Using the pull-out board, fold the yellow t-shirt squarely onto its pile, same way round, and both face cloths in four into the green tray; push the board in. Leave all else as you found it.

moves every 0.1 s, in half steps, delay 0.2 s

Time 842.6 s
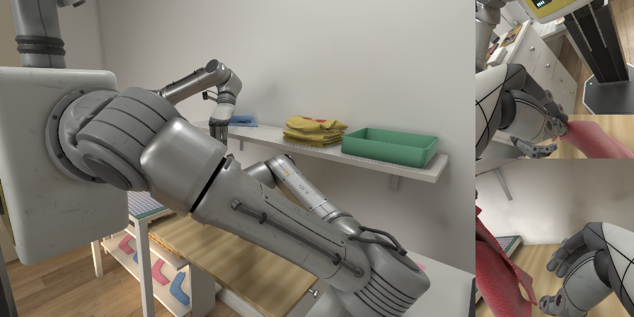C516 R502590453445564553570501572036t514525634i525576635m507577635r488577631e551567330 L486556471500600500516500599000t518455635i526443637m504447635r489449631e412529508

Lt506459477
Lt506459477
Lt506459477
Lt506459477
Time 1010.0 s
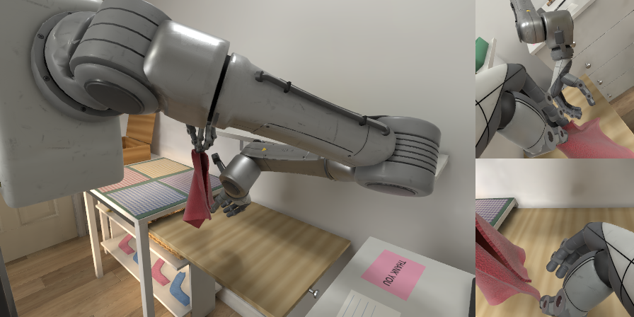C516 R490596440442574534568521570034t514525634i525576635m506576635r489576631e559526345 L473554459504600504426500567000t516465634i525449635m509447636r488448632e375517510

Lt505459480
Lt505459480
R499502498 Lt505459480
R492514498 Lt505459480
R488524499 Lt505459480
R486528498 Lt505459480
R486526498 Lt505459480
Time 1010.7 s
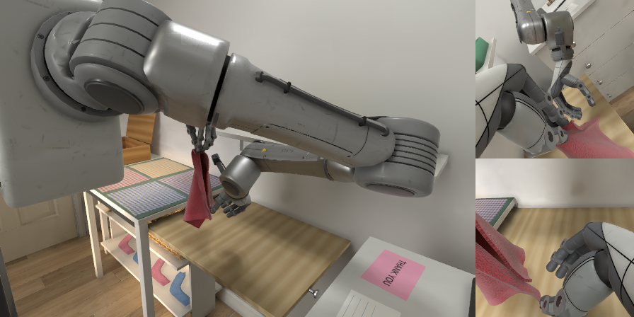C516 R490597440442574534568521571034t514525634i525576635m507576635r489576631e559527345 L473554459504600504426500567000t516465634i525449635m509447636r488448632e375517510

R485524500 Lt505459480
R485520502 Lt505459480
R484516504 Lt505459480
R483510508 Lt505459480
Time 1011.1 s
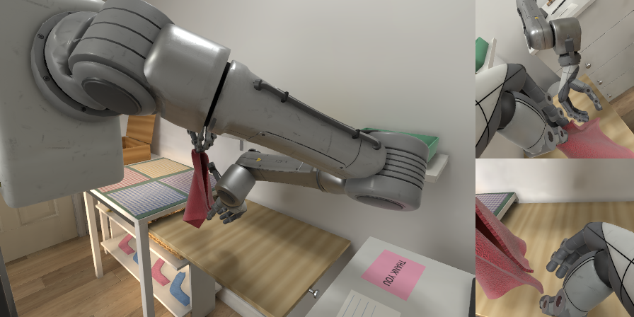C516 R487603440442574534568521571034t514525634i525576635m507576635r489576631e556533346 L473554459504600504426500567000t516465634i525449635m509447636r488448632e375517510

R483506510 Lt505459480
R482502512 Lt505459480
R482502512 Lt505459480
R484502512e493504525 Lt505459480
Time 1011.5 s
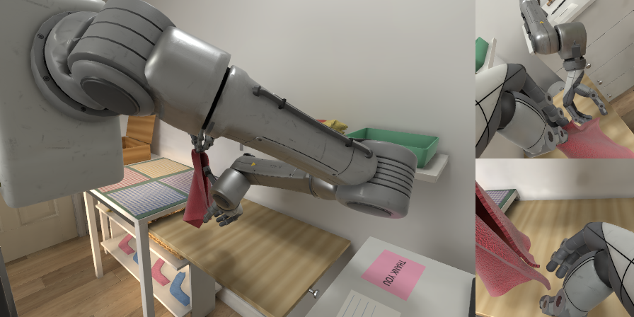C516 R484606442442574534568521570034t514525634i525576635m507576635r489576631e554537348 L473554459504600504426500567000t516465634i525449635m509447636r488448632e375517510

R482502512 Lt505459480
R485500511 Lt505459480
R490500506 Lt505459480
Lt505459480
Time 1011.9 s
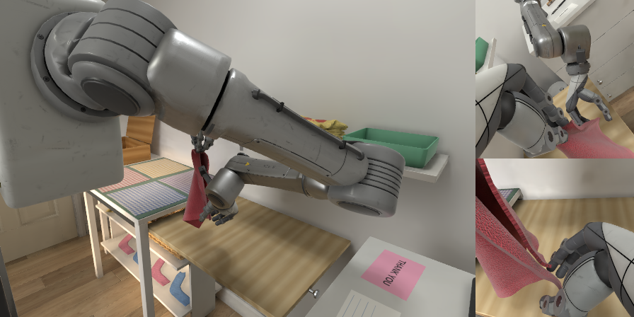C516 R481607445442574534568521571034t514525634i525576635m507576635r489576631e553538353 L473554459504600504426500567000t516465634i525449635m509447636r488448632e375517510

Lt505459480
Lt505459480
Lt505459480
Lt505459480
Lt505459480
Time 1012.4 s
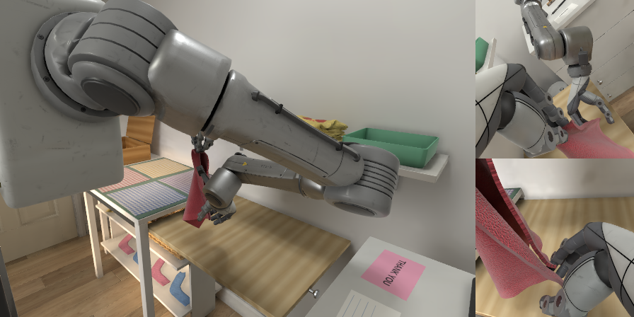C516 R479607446442574534568521571034t514525634i525576635m506576635r489576631e552539354 L473554459504600504426500567000t516465634i525449635m509447636r488448632e375517510

Lt505459480
Lt505459480
Lt505459480
Lt505459480
Lt505459480
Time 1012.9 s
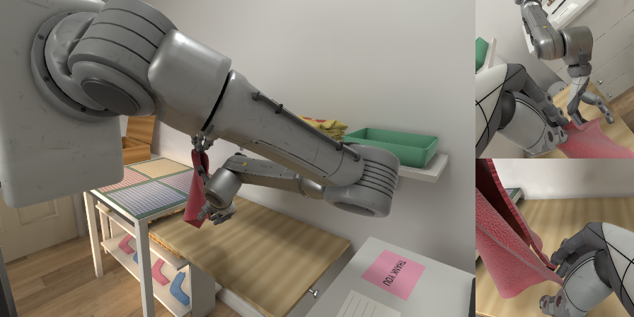C516 R479607446442574534568521570034t514525634i525576635m506576635r489576631e552539354 L473554459504600504426500567000t516465634i525449635m509447636r488448632e375517510

Lt505459480
R500496500 Lt505459480
R500492500 Lt505459480
R499490502t500503501i500496500m500496500r500496500 Lt505459480
R501490502t501504501i500495500m500495500r500495500 Lt505459480
R501492504t501505500i500495500m500495500r500495500 Lt505459480
R505496505t501506500i500495500m500495500r500495500 Lt505459480
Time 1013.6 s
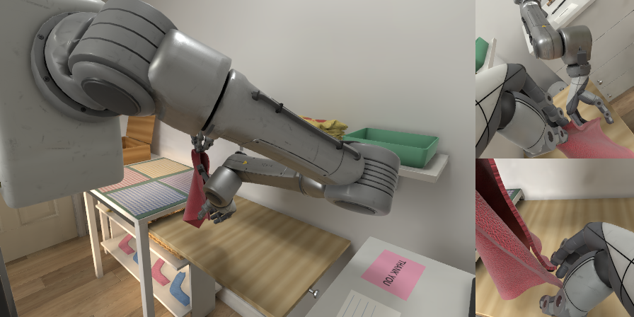C516 R480606446442574534568521570033t515526634i525575636m506575635r489575631e552539354 L473554459504600504426500567000t516465634i525449635m509447636r488448632e375517510

Rt501505500i500495500m500495500r500495500 Lt505459480
Rt501504500i500494500m500495500r500495500 Lt505459480
R501498498t501505500i500494500m500494500r500495500 Lt505459480
Rt501505500i500494500m500494500r500495500 Lt505459480
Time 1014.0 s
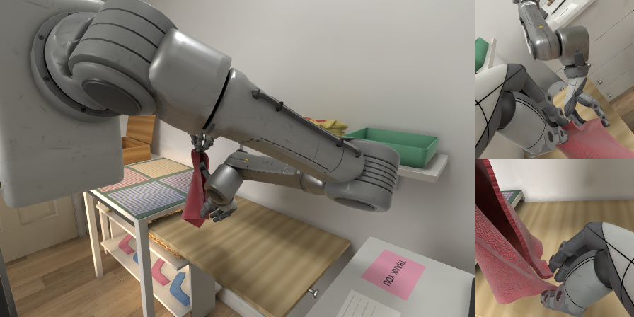C516 R480605448442574534568521570019t516533635i525568636m506568636r489568631e553538355 L473554459504600504426500567000t516465634i525449635m509447636r488448632e375517510

Rt501505500i500494500m500494500r500495500 Lt505459480
Rt501505500i500494500m500494500r500495500 Lt505459480
Rt501505500i500494500m500494500r500495500 Lt505459480
Rt501505500i500493499m500494500r500494500 Lt505459480
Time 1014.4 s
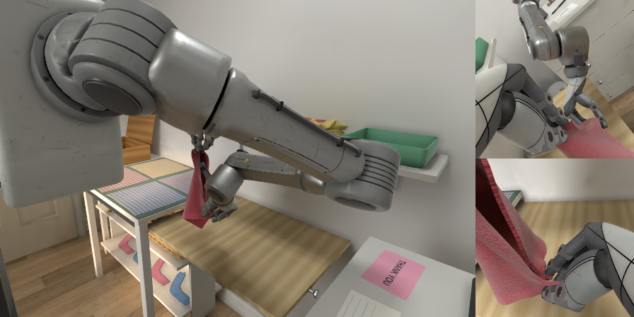C516 R481605448442574534568521570006t517538635i525560636m506560636r489562632e553537355 L473554459504600504426500567000t516465634i525449635m509447636r488448632e375517510

Rt501506499i499493498m500494499r500494500 Lt505459480
Rt501505499i499496499m500497499r500495500 Lt505459480
Rt502518494i497490496m499493496 Lt505459480
Rt504533486i495482492m499489494 Lt505459480
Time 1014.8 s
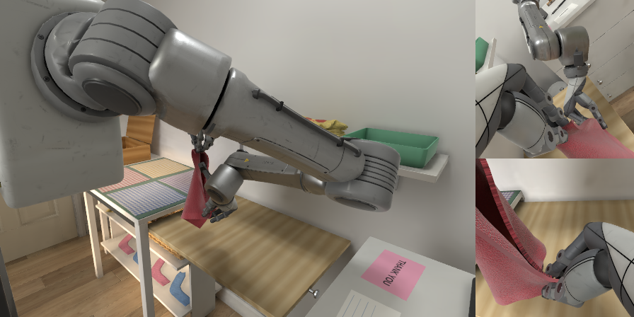C516 R481605448442574534568521570000t517539636i526555636m507555637r489554632e553537355 L473554459504600504426500567000t516465634i525449635m509447636r488448632e375517510

Rt506545476i493476487m499485491 Lt505459480
Rt506544477i494476488 Lt505459480
Rt506543477 Lt505459480
Rt506541478m501487493 Lt505459480
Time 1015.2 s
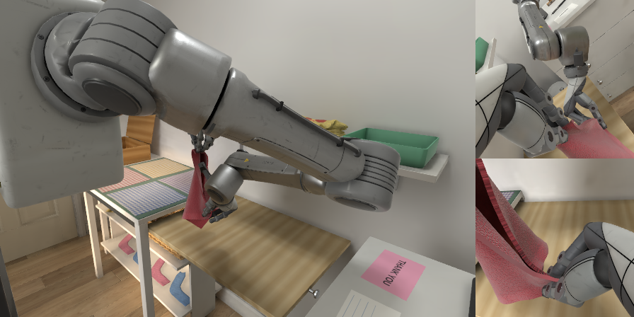C516 R481605448442574534568521570000t517541635i524554636m506554636r489552632e553537355 L473554459504600504426500567000t516465634i525449635m509447636r488448632e375517510

Rt506541477 Lt505459480
Rt506541478 Lt505459480
Rt506541478 Lt505459480
Rt506541478 Lt505459480
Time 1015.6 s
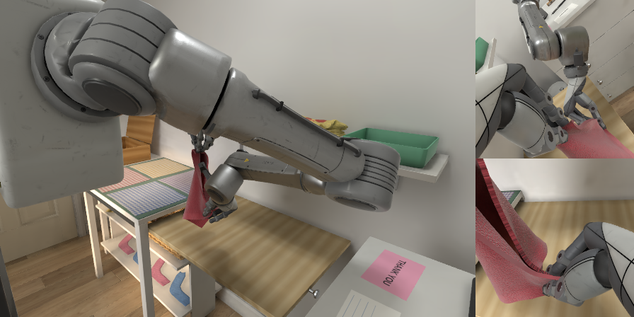C516 R481605448442574534568521571000t517543635i525554636m508553636r489551632e553537355 L473554459504600504426500567000t516465634i525449635m509447636r488448632e375517510

Rt506541478 Lt505459480
Rt506541478 Lt505459480
Rt506541478 Lt505459480
Rt506541478 Lt505459480
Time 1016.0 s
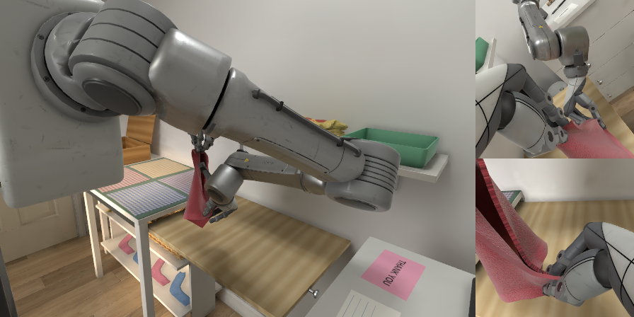C516 R481605448442574534568521571000t517543635i525554636m508554636r489551632e553537355 L473554459504600504426500567000t516465634i525449635m509447636r488448632e375517510

Rt506541478 Lt505459480
Rt506541478 Lt505459480
Rt506541478 Lt505459480
Rt506541478 Lt505459480
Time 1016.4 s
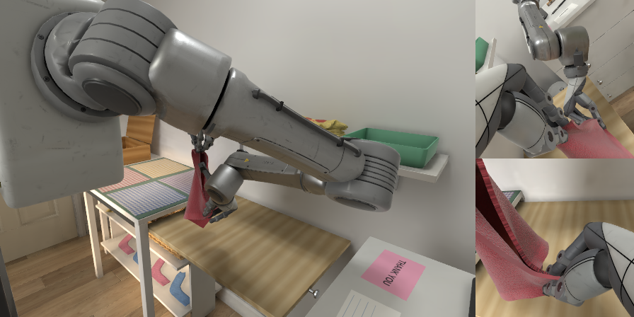C516 R481605448442574534568521571000t517543635i525554636m508554636r489551632e553537355 L473554459504600504426500567000t516465634i525449635m509447636r488448632e375517510

Rt506541478 Lt505459480
Rt506541478 Lt505459480
Rt506541478 Lt505459480
Rt506541478 Lt505459480
Rt506541478 Lt505459480
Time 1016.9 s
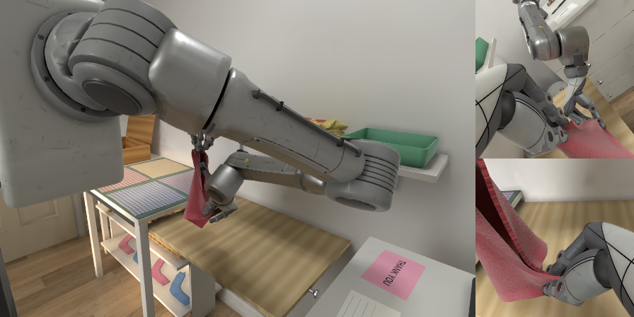C516 R481605448442574534568521571000t517543635i525554636m508554636r489551632e553537355 L473554459504600504426500567000t516465634i525449635m509447636r488448632e375517510

Rt506541478 Lt505459480
Rt506541478 Lt505459480
R504496493499500498500t506541478 L498498499t505459480
R511492488497498495500t506541478 L496500501t505459480
R517488484496498493500t506541478 L493502504t505459480
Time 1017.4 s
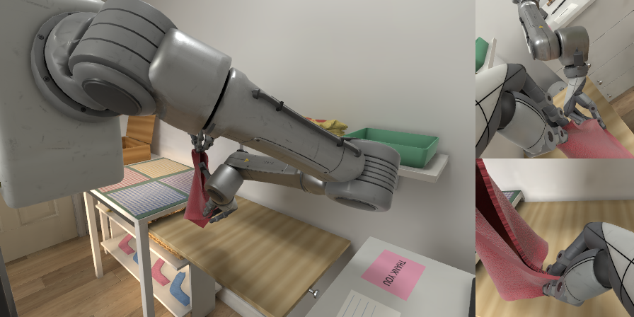C516 R481605448442574534568521571000t517543635i525554636m508554636r489551632e553537355 L473554459504600504426500567000t516465634i525449635m509447636r488448632e375517510

R520486480496498491500t506541478 L493502504t505459480
R523484477495498488500t506541478 L492504506t505459480
R525482475493498488500t506541478 L492506506t505459480
R527478476493498486500t506541478 L492508506t505459480
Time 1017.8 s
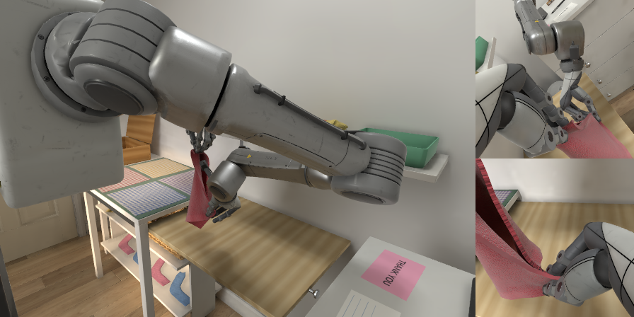C516 R484603445445577532568519571000t517543635i525554636m508554636r489551632e555534354 L472555460504600504426500567000t516465634i525449635m509447636r488448632e374517510

R527476476493498486500t506541478 L492510506t505459480
R527472474491496485500t506541478 L493512504t505459480
R528472472492496483500t506541478 L493514504t505459480
R527468474492496483500t506541478 L495518503t505459480
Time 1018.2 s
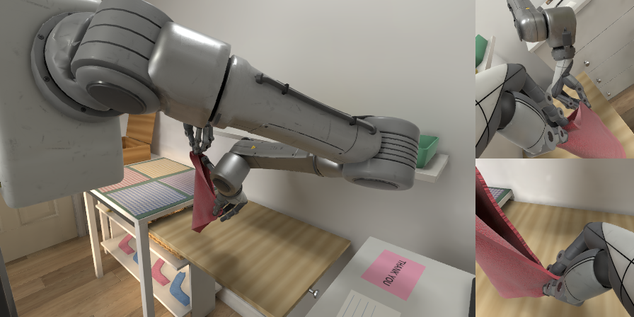C516 R490599440452583528569516571000t517543635i525554636m508554636r489551632e558526353 L471557462504600504426500567000t516465634i525449635m509447636r488448632e371517509

R527466476492498483500t506541478 L495520503t505459480
R526464478490498483500t506541478 L496520501t505459480
R526462478490496483500t506541478 L498520499t505459480
R523462481490496483500t506541477 L499522498t505459480
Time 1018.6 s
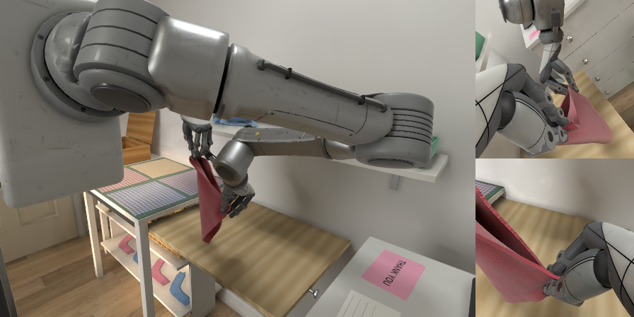C516 R496593435462590522569512572000t517543635i526554636m508554636r489551632e561517352 L470560463504600504426500567000t516465634i525449635m509447636r488448632e369519509

R522462481492496483500t506541477e506448510 L501522496t505459480
R519464482491498485500t506541478 L501522496t505459480
R516464486491498485500t506541478 L503522495t505459480
R514466487491498485500t506541478 L503522495t505459480
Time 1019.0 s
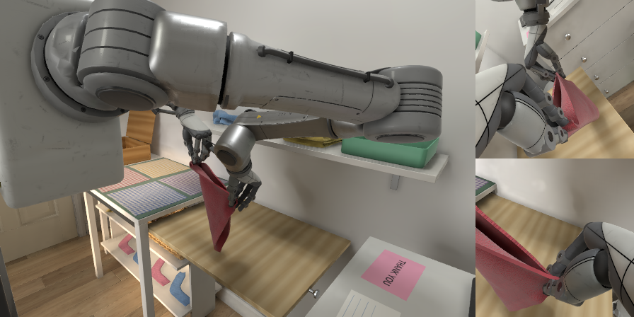C516 R502586431472595515568508573000t517543635i526554636m509554636r489551632e562507353 L470565463504600504426500567000t516464634i525449635m509447636r488448632e369522508

R513468489493498486500t506541478 L504520493t505459480
R511470490493496488500t506541477 L504518493t505459480
R508472492495498488500t506540477 L506516491t505459480
R508474494494498490500t506540478 L506514491t505459480
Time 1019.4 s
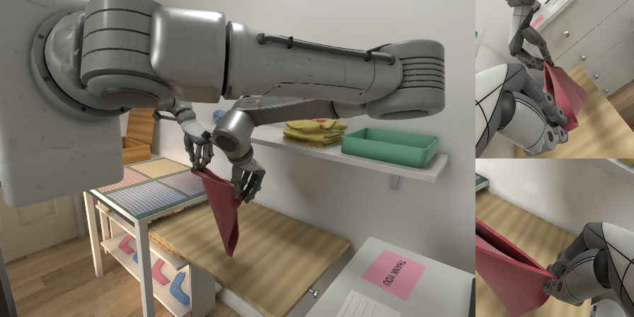C516 R505579428482598510568505573000t517544635i526555636m509554636r489551632e563499355 L471570462504600504426500567000t516464634i525449635m509447636r488448632e370525507

R506478493496498491500t506540478 L504512493t505459480
R503486495t505540478 L502508494t505459480
R501494496499500498500t505540478 Lt505459480
Rt505540478 Lt505459480
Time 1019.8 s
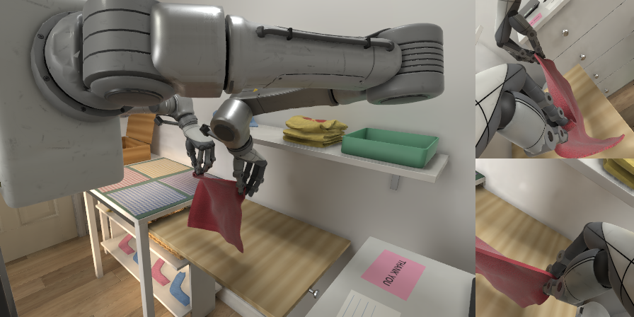C516 R507574427489599505567503574000t517544634i526555636m509554636r489551632e563494357 L473573461504600504426500567000t516464634i525449635m509447636r488448632e371528506

Rt505540478 Lt505459480
Rt505540478 Lt505459480
Rt505540478 Lt505459480
Rt505540478 L498498499t505459480
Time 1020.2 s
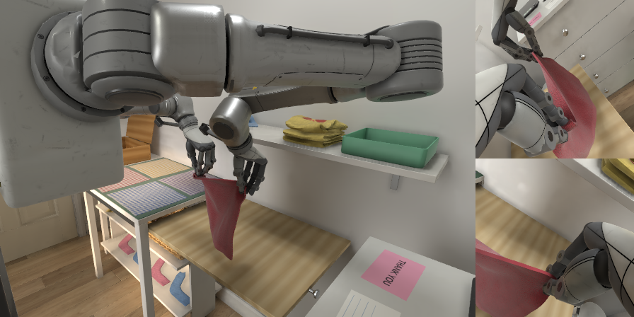C516 R508574427490599505567503574000t517544634i526555636m509554636r489551632e562493358 L473574460504600504426500567000t516464634i525449635m509447636r488448632e372529506

Rt505540478 Lt505459480
Rt505540478 Lt505459480
Rt505540478 Lt505459480
Rt505540478 Lt505459480
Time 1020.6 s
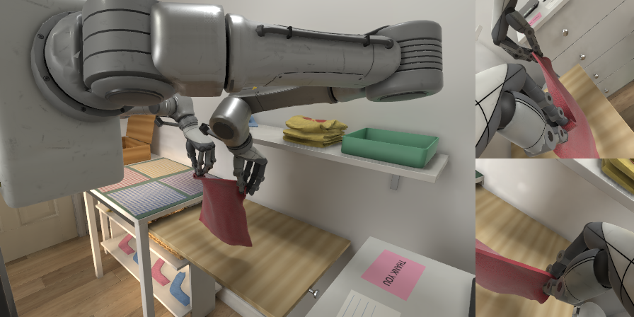C516 R508574427490599505567503574000t517544634i526555636m509554636r489551632e562493358 L473574460504600504426500567000t516464634i525449635m509447636r488448632e372529506

Rt505540478 Lt505459480
Rt505540478 Lt505459480
Rt505540478 Lt505459480
Rt505540478 Lt505459480
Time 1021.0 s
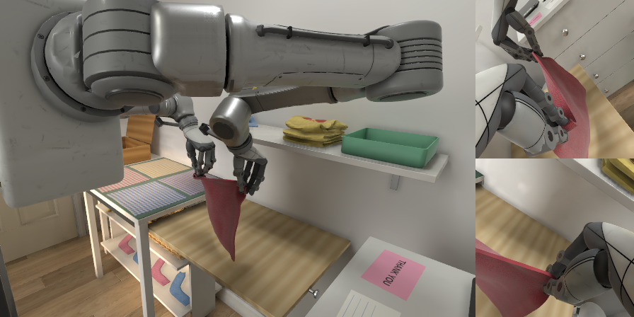C516 R508574427490599505567503574000t517544634i526555636m509554636r489551632e562493358 L473574460504600504426500567000t516464634i525449635m509446636r488448632e372529506

Rt505540478 Lt505459480
Rt505540478 Lt505459480
Rt505540478 Lt505459480
Rt505540478 Lt505459480
